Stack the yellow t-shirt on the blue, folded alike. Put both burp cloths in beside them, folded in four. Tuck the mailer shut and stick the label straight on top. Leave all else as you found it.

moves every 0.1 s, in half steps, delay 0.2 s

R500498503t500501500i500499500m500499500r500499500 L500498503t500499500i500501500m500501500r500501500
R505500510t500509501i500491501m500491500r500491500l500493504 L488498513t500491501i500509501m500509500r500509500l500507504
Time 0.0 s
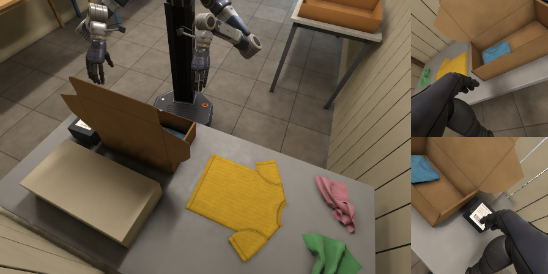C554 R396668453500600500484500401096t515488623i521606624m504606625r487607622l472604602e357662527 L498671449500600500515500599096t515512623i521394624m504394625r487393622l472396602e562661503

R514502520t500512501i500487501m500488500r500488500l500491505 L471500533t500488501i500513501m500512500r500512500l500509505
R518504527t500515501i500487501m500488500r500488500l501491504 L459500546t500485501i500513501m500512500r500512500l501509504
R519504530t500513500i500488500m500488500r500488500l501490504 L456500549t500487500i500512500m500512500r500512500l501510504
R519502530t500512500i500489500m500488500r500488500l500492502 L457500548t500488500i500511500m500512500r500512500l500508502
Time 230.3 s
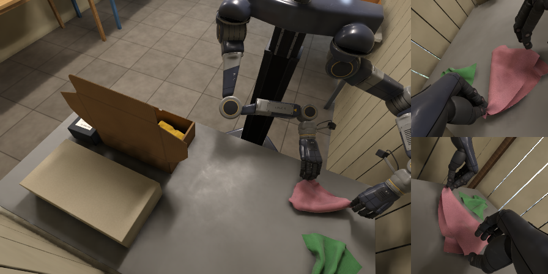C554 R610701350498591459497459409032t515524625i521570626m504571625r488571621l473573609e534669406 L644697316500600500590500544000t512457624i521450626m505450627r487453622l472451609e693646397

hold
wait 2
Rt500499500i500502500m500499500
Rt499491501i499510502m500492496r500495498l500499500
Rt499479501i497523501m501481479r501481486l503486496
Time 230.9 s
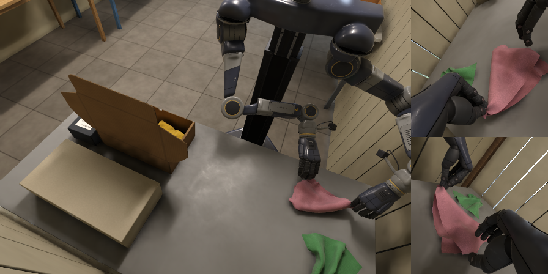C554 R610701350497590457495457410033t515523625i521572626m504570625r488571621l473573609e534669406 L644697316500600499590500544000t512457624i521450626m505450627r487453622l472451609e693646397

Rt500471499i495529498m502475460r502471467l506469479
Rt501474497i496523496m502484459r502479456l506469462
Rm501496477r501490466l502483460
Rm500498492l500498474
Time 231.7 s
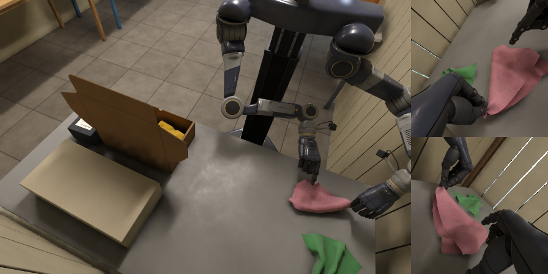C554 R610701350497590457495457410072t515488623i516605624m506544574r490540570l479539560e534669406 L644697316500600500590500544000t512457624i521450626m505450627r487453622l472451609e693646397

Rr500500498
Rt500508502i500493502r500501497
R503500500506494500500t500517502i500482502 L497500503
R508500497510486501500 L497502503
R508498494511482502500t500511500i500488500 L497504503
R507498495511482502500t499509500i499489500 L499504504
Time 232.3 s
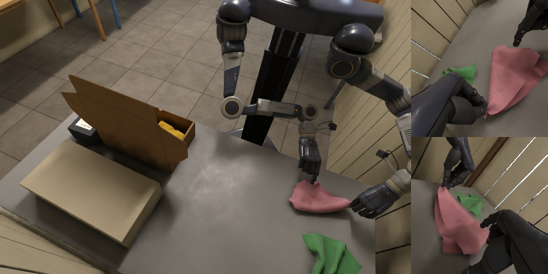C554 R612701349499593462502462408047t515504625i516588626m506544574r490540566l479539560e533669405 L644698316500600499590500544000t512457624i521450626m505450627r487453622l472451609e693646397

R508496497510482501500t499511500i499489500 L497504506
R510496498510482501500t500510500i500489500e488484489 L497504506
R510498495511482502500t500509500i500495500 L497504503
R510500495511480502500t500499499i500496499 L497504503
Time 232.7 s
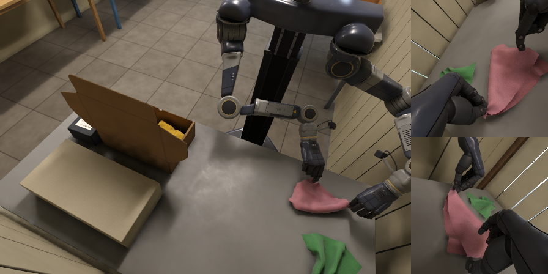C554 R613701348503595469513469406031t515515625i515576626m506544574r490540566l479539560e530666404 L644699316500600499590500544000t512457624i521450626m505450627r487453622l472451609e693647398

R508498497511480499500t501511498i502485497m500500499r500500498l500500498 L497504503
R507498495511482499500t500504500i500498500m500500501r501500500l500500499 L497502503
R508498494511482502500t501511499i501492499m500500499r500500499l500500499 L497504503501500501500
R510498495511482502500t500498500i499506501m500500501r500500501l500500501 L499504504
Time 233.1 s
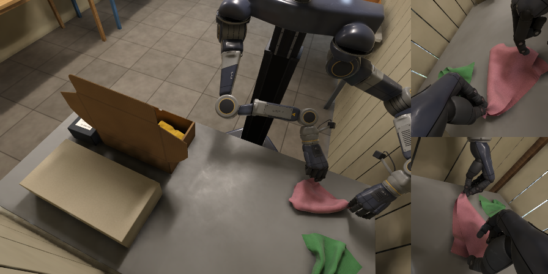C554 R616701347506597478528478406017t515523624i516566624m506544573r490540565l479539559e528664402 L643700316500600500590500544000t512457624i521450626m505450627r487453622l472451609e693648398

R510502498510484501500t500497500 L499504504
R508504497506486503500
R508506497506486503500 L496502504
R507506498507486504500 L497502503
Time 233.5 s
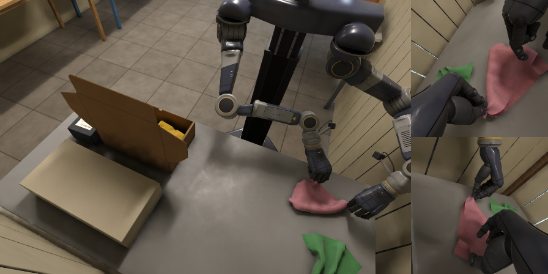C554 R618702346506599486540485409021t515522624i515571625m506544574r490540566l479539560e529661400 L643702317500600500590500544000t512457624i521450626m505450627r487453622l472451609e692648398

R507506498507486504500 L497504503
R508506497506488503500
R508506497504488504500 L499502504
R508504497504486504500 L499502504
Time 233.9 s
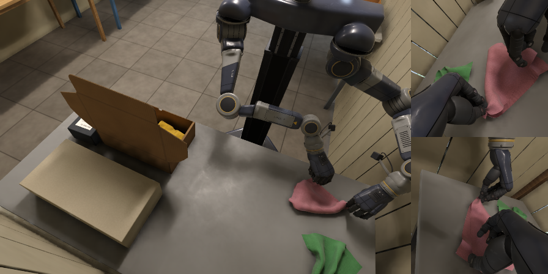C554 R620704345504600492549491413022t515521624i515572625m506544574r490540566l479539560e530659398 L643703317500600500590500544000t512457624i521450626m505450627r487453622l472451609e692649398

R510504498506486503500 L499504504
R508506500507486504500 L497504503
R507506498507488504500 L497504503
R507504495506488503500 L499502504
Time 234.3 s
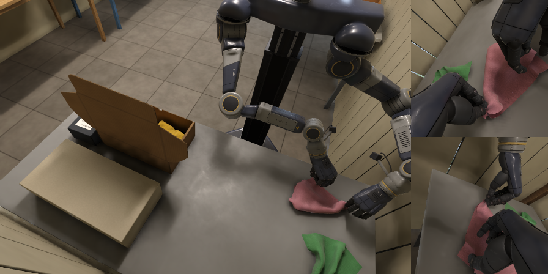C554 R622706344501600498558497419022t515521624i515572625m506544574r490540566l479539560e533657397 L643704317500600500590500545000t512457624i521450626m505450627r487453622l472451609e692650399

R506502500e509488492
hold
R499498501500500500500 L499498501
hold
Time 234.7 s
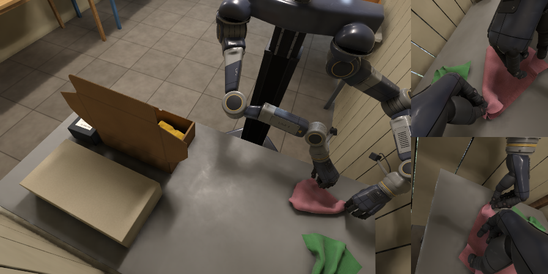C554 R623706344500600500563500422022t515521624i515572625m506544574r490540566l479539560e534655396 L643704317500600500590500544000t512457624i521450626m505450627r487453622l472451609e692650399

hold
R499508504
R499518504
R499520504
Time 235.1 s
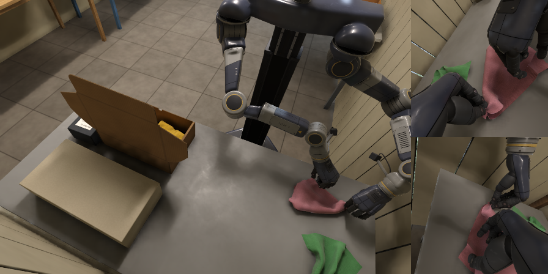C554 R623707343500600501563501422022t515521624i515572625m506544574r490540566l479539560e534655396 L643704317500600500590500544000t512457624i521450626m505450627r487453622l472451609e692650399

R500518503
R500512503
hold
hold
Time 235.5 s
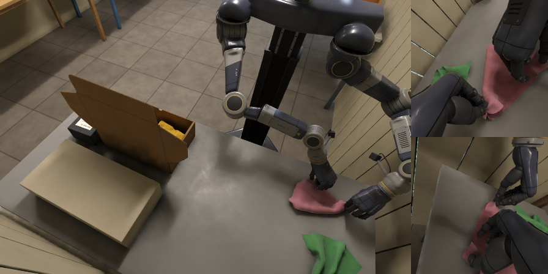C554 R623711344500600501563501422022t515521624i515572625m506544574r490540566l479539560e535656397 L643704317500600500590500544000t512457624i521450626m505450627r487453622l472451609e692650399

hold
R497500503
R499504501
R499506501
hold
R499502504
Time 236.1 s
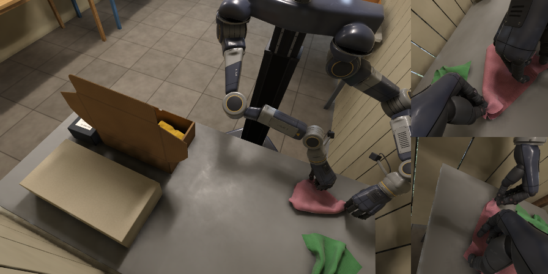C554 R623712344500600501563500422021t515521624i515572625m506544574r490540566l479539560e535657397 L643704317500600500590500544000t512457624i521450626m505450627r487453622l472451609e692650399

R499504504i500501500
hold
R497506503
R497506503500500500500
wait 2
Rt501510499i501491499m500500499r500500498l500500499
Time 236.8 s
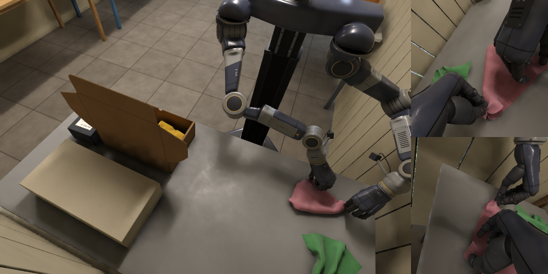C554 R623712344500600500563500422022t515521624i515572625m506544574r490540566l479539560e535657397 L643704317500600500590500544000t512457624i521450626m505450627r487453622l472451609e692650399

Rt502522495i503479495m500500497r500500497l501500497
Rt503534488i504468488r500500497
R500504503t503530488i504473488m500500497r500500497l501501497
R500500503m500500497r500500497
R500502503i498483492m500500497r500500497l500500498 L499498504
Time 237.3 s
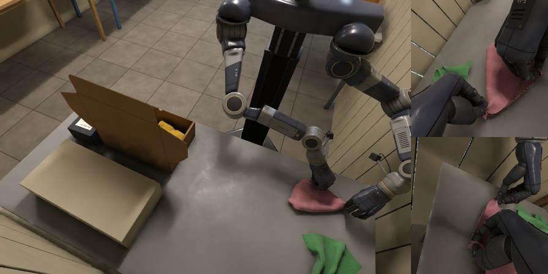C554 R623713344500600500563500422000t514542619i521553621m506544571r490540562l479540556e535657397 L643704317500600500590500544000t512457624i521450626m505450627r487453622l472451609e692650399

Rt505520491i502479489m500500497r500500497l500500498
R497506503t506522490i504477488m500500497l500500498
Rt507523490i505476488m500500497r500501497l500501498
Rt507523489i504476487m500500497l500501498
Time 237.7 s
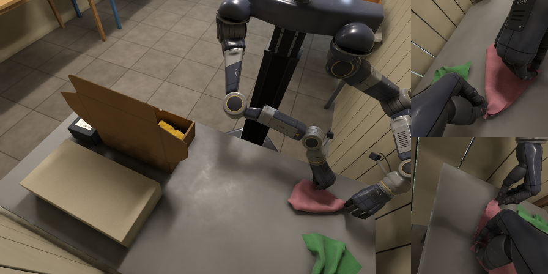C554 R624713344501600500563500422000t512543620i517554622m506544567r490540559l479540553e535657397 L643704317500600500590500545000t512457624i521450626m505450627r487453622l472451609e692650399

Ri504475487m500500497
Rt507524488i505474486m500501498r499501499l500501499
R497508503m500501498l500501499
Rt507525488r500501499
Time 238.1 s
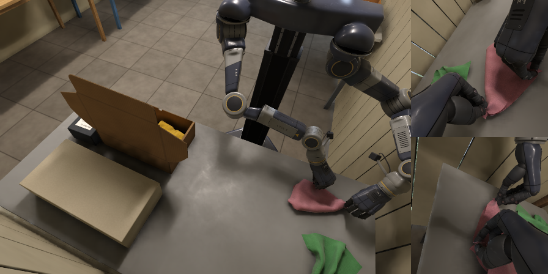C554 R624713344501600500563499422000t512542620i517553623m506545563r490541557l478541552e535657397 L643704317500600500590500544000t512457624i521450626m505450627r487453622l472451609e692650399

Rr500501499
Ri505474486r500502499
Rt508526487
Ri505473485
hold
hold
R497508503
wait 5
R499490501
R497482503
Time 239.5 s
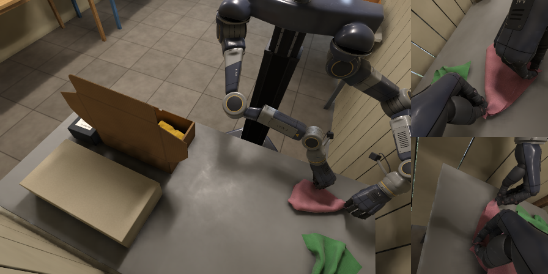C554 R624713344501600500563499422000t511542621i517553623m506545562r490543556l478542551e535657397 L643704317500600500590500544000t512457624i521450626m505450627r487453622l472451609e692650399

R497474503t508527487i505472484
R499472504
R500482503
R499494501t508528486i505471483
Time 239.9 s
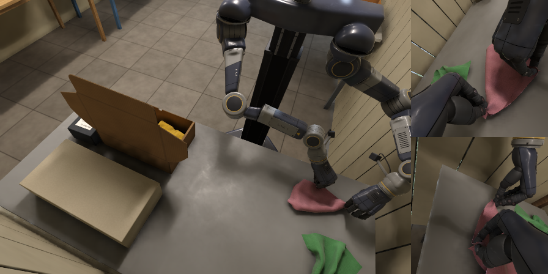C554 R623709344500600500563500422000t511543621i517553624m506545562r490543556l478542551e534656396 L643705317500600500590500544000t512457624i521450626m505450627r487453622l472451609e692650399

R499498501
hold
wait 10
R482470505499496501500 L489472503499514499500
R466440508499494501500 L481446507499530499500
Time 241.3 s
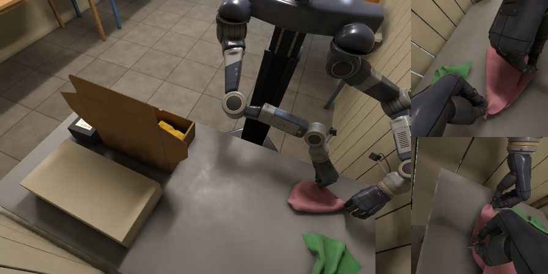C554 R623707344500600500563500422000t511544622i518553624m506545562r490543556l478542551e534656396 L643704317500600500590500544000t512457624i521450626m505450627r487453622l472451609e692650399

R458430508500494500500e458480490 L475436507500534500500
R459432509500494500500e460478491 L475438507500534500500
R461432508500494500500e464478492 L478438507500534500500
R464430508500494500500e466478493 L479438508500534500500
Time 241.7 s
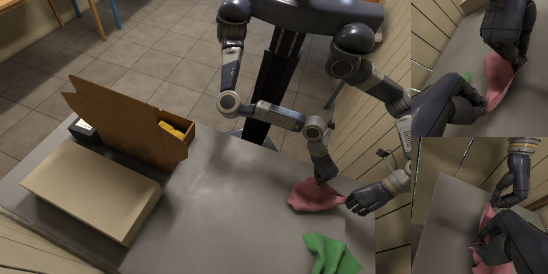C554 R616695345500600500566500425000t511544622i518553624m506545562r490543556l478542551e525652395 L638694318500600500597500525000t512457624i521450626m505450627r487453622l472451609e692644392

R461432508500494500500e468476493 L479438508500534500500
R459434506500492500500 L476440506500532500500
R455444500501492501500 L468446503500524500500
R450454493501490501500 L463454499500516500500e485472463
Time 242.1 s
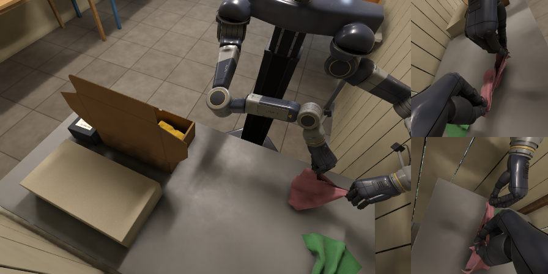C554 R607679346500600499570499429000t511544621i518553624m506545562r490543556l478542551e518647393 L633679319500600500600500496000t512457624i521450625m505449627r487453622l472451609e690637384

R447458490500490500500 L460458497500512500500e485472465
R446458489500490500500 L460458497500510500500e483476466
R446458489501488501500 L459458498499510499500e480478466
R447458490501488501500 L459458498499510499500e480476469
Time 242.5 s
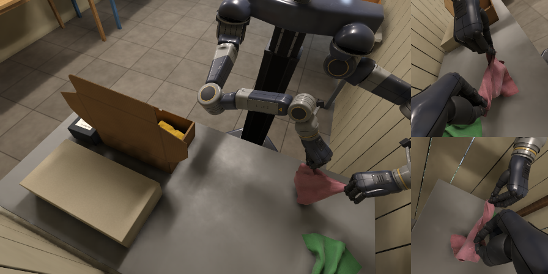C554 R596669343500600499575499434000t511544621i518553624m506545562r490543556l478542551e510644394 L624669319500600500599500485000t512457624i521450625m505449628r487453622l472451609e687631376

R447458490500490500500 L460460497500510500500e475474465
R446458489500490500500 L460460497500510500500
R446458489500490500500 L460458497500510500500
R447458490500490500500 L460458497500510500500
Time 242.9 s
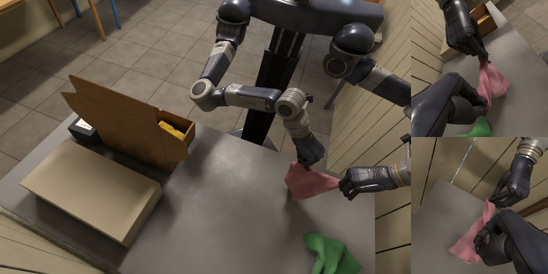C554 R584660340500600499581500441000t511544621i518553624m506545562r490543556l478542551e504640395 L615660318500600500597500477000t512456624i521451625m505449628r487453622l472451609e682626369

R447458490500490500500 L460458497500510500500
R447460487501490501500 L459462498499510499500
R445476483501494501500 L454476491
R441492479500496500500 L451494486e463484469
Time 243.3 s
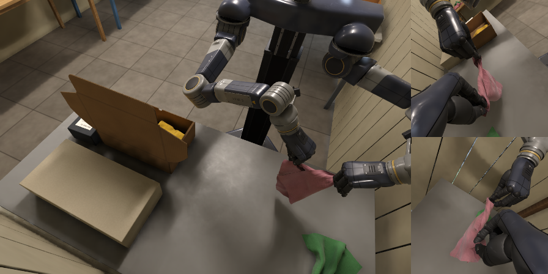C554 R572651337500600500585500447000t510544621i518553624m506545562r490543556l478542551e500636395 L606651317500600500595500468000t512456624i521451625m505448628r487453622l472451609e676621362

R441498476 L449500482
R441500476500498500500e482492508 L449500482
R441500476 L449500482
R438500477499498501500 L449502482
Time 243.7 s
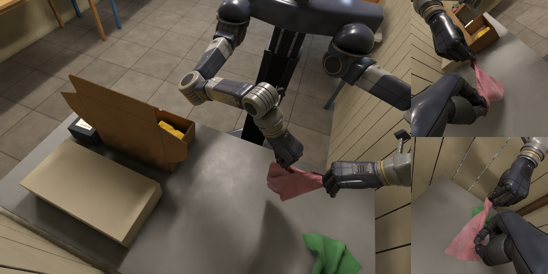C554 R560650331501600500586499450000t510544621i518553624m506545562r490543556l478542551e496635397 L594650313500600500595500468000t512456624i521451625m505448628r487453622l472451609e667618356

R439500478 L449502482
R441500476500498503500 L449502482
R441500476501498501500 L449502482
R444500479500498500500 L454502483e454490483
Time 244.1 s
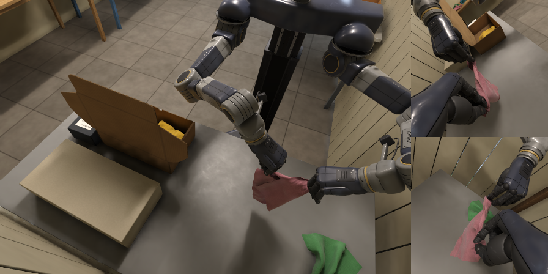C554 R547649325500600500587500451000t510544621i518553624m506545562r490543556l478542551e493633398 L582650309500600500595500467000t512456624i521451625m505448628r487453622l472451609e657618350

R463500488 L474500490
L494500497
hold
hold
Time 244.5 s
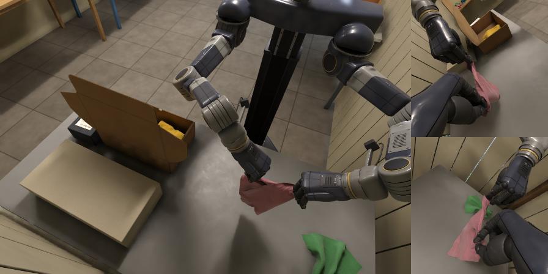C554 R539649322501600500588499453000t510544621i518553624m506545562r490543556l478542551e493631398 L575650306500600500595500468000t512456624i521451625m505448628r487453622l472451609e651616348

hold
hold
hold
hold
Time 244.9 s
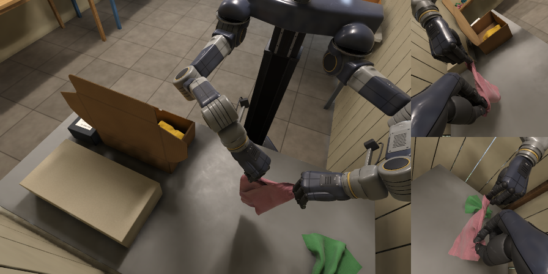C554 R540649322500600499588499453000t510544621i518553624m506545562r490543556l478542551e493631398 L576650306500600499595500468000t512456624i521451625m505448628r487453622l472451609e651616348

hold
hold
hold
hold
